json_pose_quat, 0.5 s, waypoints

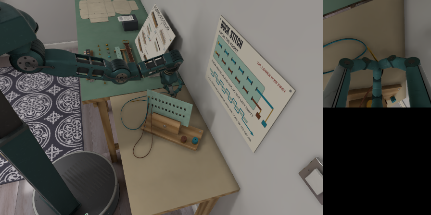R 577 -328 42, 10 -33 -94, 3 -94 34, 0, tips 0 -4 137, 10 6 137, -7 4 137. Base. Camera -194 -753 889, 56 37 -74, 59 -81 4
{"arm": {"position": [0.577, -0.328, 0.042], "rotation": [0.170, 0.984, 0.025, 0.046], "gripper": 0.000, "thumb": [0.000, -0.004, 0.137], "index": [0.010, 0.006, 0.137], "middle": [-0.007, 0.004, 0.137]}, "base": [0.000, 0.000, 0.000]}

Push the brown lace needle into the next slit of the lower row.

{"arm": {"position": [0.583, -0.366, 0.061], "rotation": [0.263, 0.909, 0.321, 0.026], "gripper": 0.004, "thumb": [0.000, 0.010, 0.125], "index": [-0.006, -0.004, 0.122], "middle": [0.012, -0.007, 0.120]}}
